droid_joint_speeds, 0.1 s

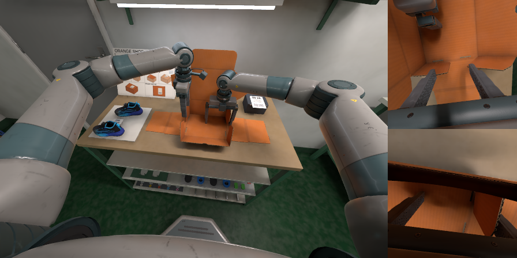R joints 87 21 -97 83 -92 82 -116, 666 -82 15, 1 0 -100, -2 -100 0, 128. L joints 90 25 -85 91 89 -94 -26, 643 100 117, 2 0 -100, -100 3 -2, 77. Torso joints 680. Base. Head 6 49. Camera 129 8 553, 66 6 -75, 10 -100 0

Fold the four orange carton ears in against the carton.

[0.07, 0.10, 0.03, 0.11, 0.04, 0.06, 0.01, 0.00, 0.01, 0.01, 0.00, 0.04, 0.00, 0.00, 0.03, 0.40, 0.000, 0.000, 0.000, 0.00, 0.00, 0.00]
